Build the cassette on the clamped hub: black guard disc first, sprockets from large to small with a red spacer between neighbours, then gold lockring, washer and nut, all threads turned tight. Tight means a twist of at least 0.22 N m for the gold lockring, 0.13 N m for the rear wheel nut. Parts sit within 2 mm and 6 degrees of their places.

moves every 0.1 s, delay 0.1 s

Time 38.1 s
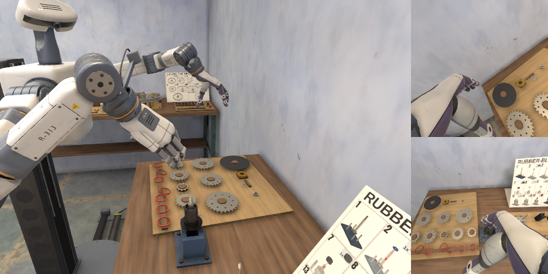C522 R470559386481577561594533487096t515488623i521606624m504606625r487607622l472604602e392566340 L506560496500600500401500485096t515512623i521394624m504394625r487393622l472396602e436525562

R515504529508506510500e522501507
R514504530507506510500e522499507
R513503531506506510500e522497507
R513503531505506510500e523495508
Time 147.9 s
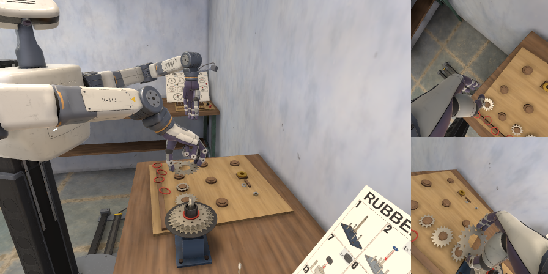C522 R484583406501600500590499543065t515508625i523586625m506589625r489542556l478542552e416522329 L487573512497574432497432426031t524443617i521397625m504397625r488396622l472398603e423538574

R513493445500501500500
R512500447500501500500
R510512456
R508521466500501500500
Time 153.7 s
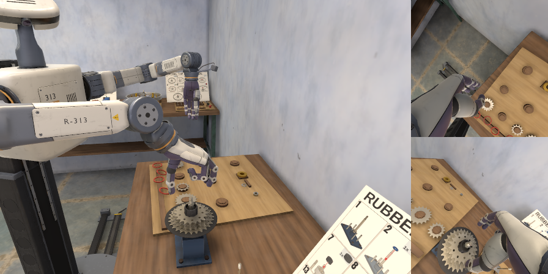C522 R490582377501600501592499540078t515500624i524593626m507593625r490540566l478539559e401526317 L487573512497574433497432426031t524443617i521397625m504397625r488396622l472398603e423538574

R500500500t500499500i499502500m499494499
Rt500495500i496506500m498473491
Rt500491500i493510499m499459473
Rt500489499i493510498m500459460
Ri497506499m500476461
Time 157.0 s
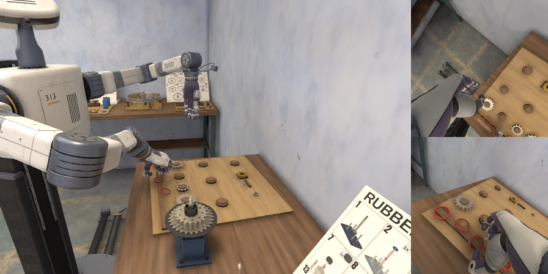C522 R453622459490598518588500547029t516517607i516577608m506544574r490540566l478539559e437555357 L487573512497574433497433426031t524443617i521397625m504397625r488396622l472398603e423538574

R500506499
R501512498e499505499
R500516498
R500514499
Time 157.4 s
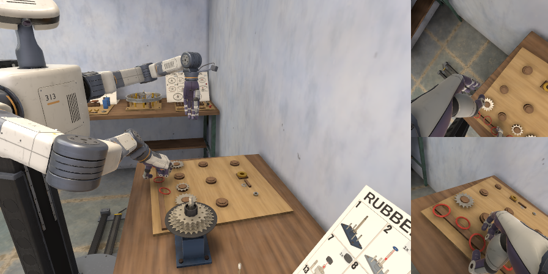C522 R453625458490598518588500547029t516517607i516577608m506544574r490540566l478539559e436556357 L487573512497574433497432426031t524443617i521397625m504397625r488396622l472398603e423538574

R500511500
R501506500
R500503500
hold
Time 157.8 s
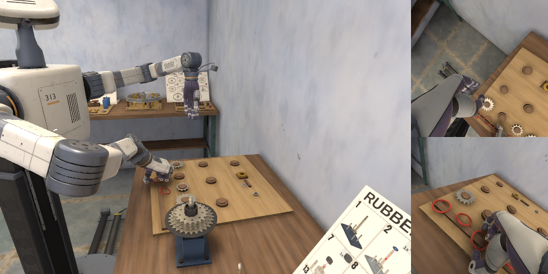C522 R453629458490598518588500547029t516517607i516577608m506544574r490540566l478539559e436559357 L487573512497574433497432426031t524443617i521397625m504397625r488396622l472398603e423538574

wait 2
Rt501505500i501495500
hold
Ri501495500
Rt500500499i500499500
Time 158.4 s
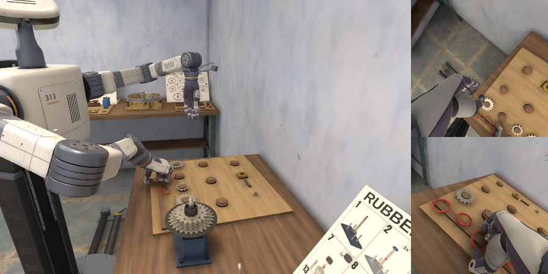C522 R453629458490598518588500547024t517520607i517574608m506544574r490540566l478539559e436559357 L487573512497574433497432426031t524443617i521397625m504397625r488396622l472398603e423538574

Rt500502499i500498499m500500497r500501498l500500498
Rr500500497l501500497
Ri500497499m500500497
R500499500m500500497r500500497l501501498
R500497500t500503499i500496499m500500497r500500497l500501498
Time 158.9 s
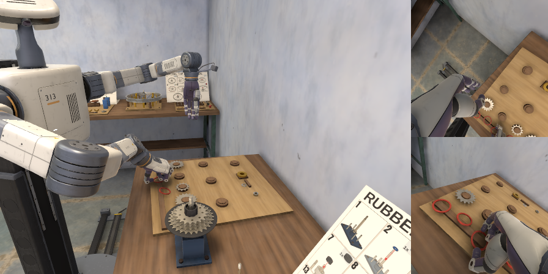C522 R453629458490598518588500547023t517520606i517573607m506544571r490540563l479539557e436559357 L487573512497574433497432426031t524443617i521397625m504397625r488396622l472398603e423538574

R500494500m500500497
R500490500m500500497r500501498l500501498
R500484500
R500485500
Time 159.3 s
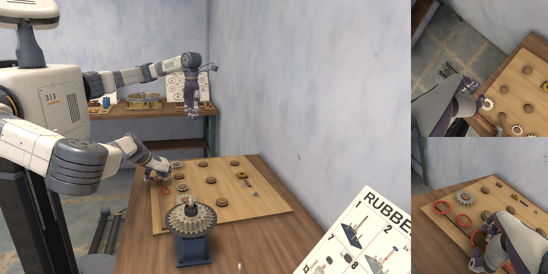C522 R453627458490598518588500547023t517521606i517573607m506544568r490540560l479540555e436558357 L487573512497574433497432426031t524443617i521397625m504397625r488396622l472398603e423538574

R500491500
hold
hold
hold
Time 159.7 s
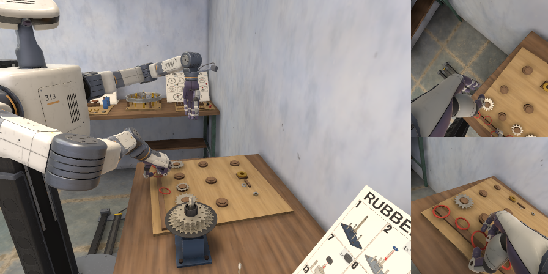C522 R453623458490598518588500547023t517521606i517573607m506544566r490541560l479541554e436555356 L487573512497574433497432426031t524443617i521397625m504397625r488396622l472398603e423538574

R504495492e499489492
R509489482
R514483472
R516479467
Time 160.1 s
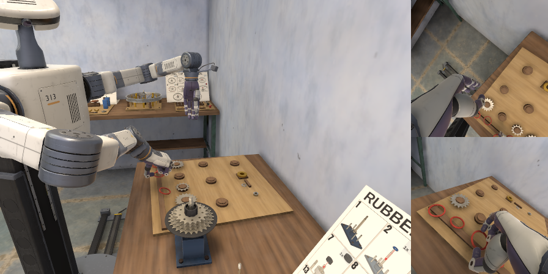C522 R455620454490598518588500547023t517521606i517573607m506544566r490541560l479541554e435552354 L487573512497574432497432426031t524443617i521397625m504397625r488396622l472398603e423539574

R518476462
R520474459e480469467 Le501500500
R521473457e478466468
R522473456499500500500
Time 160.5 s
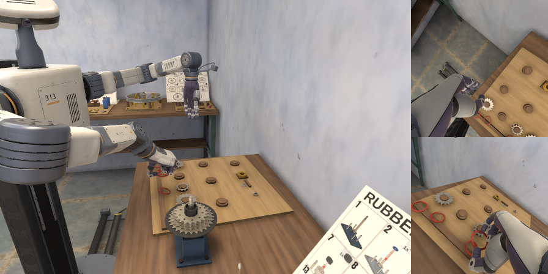C522 R462610438490598518588500547023t517521606i517573607m506544566r490541560l479541554e429542341 L488572512497574432497432426031t524443617i521397625m504397625r488396622l472398603e423539574

R521473456
R522473456
R521473456
R521473457499499499500
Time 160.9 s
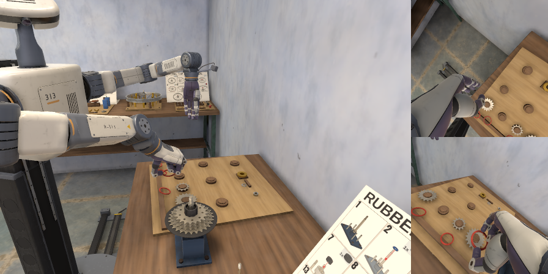C522 R470600420491598518588500547023t517521606i517573607m506544566r490541560l479541554e419530330 L487573512497574433497432426031t524443617i521397625m504397625r488396622l472398603e423538574

R521473456
R522475456
R523478454
R523482453e483500488
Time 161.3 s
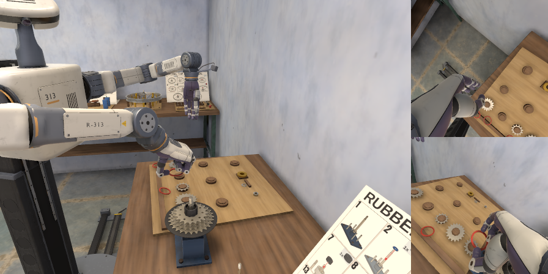C522 R479589402491598517588500548023t517521606i517573607m506544566r490541560l479541554e409526322 L487573512497574432497432426031t524443617i521397625m504397625r488396622l472398603e423538574

R523489452
R523498453
R519511461499500500500
R514522471
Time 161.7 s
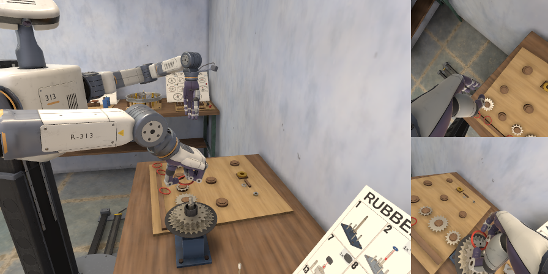C522 R487586383491598517588500548023t517521606i517573607m506544566r490541560l479541554e403528318 L487573512497574433497432426031t524443617i521397625m504397625r488396622l472398603e423539574

R508526484499500499500
R504526493
R501521499e501505500
R500516500
